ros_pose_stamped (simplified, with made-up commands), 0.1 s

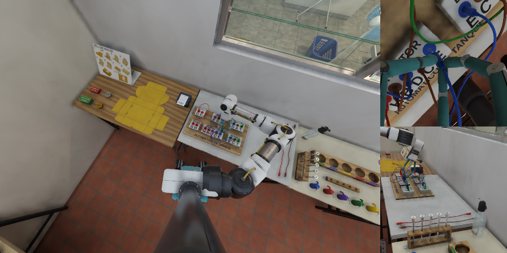R 412 -241 114, -46 0 -89, -89 6 46, 7, tips 0 -17 200, 6 2 199, -6 3 200. Base. Camera 35 -4 1158, 36 3 -93, 8 -100 0
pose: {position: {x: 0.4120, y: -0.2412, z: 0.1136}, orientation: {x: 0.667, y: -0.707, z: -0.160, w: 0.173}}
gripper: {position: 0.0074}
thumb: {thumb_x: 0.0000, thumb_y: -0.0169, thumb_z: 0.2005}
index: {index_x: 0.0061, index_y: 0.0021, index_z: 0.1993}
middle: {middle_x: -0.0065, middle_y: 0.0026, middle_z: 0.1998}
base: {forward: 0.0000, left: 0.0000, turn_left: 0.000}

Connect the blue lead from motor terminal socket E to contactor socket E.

pose: {position: {x: 0.4077, y: -0.2386, z: 0.1118}, orientation: {x: 0.667, y: -0.707, z: -0.160, w: 0.171}}
gripper: {position: 0.0000}
thumb: {thumb_x: 0.0000, thumb_y: -0.0099, thumb_z: 0.1987}
index: {index_x: 0.0039, index_y: -0.0007, index_z: 0.1982}
middle: {middle_x: -0.0037, middle_y: -0.0032, middle_z: 0.1981}
base: {forward: 0.0000, left: 0.0001, turn_left: 0.000}
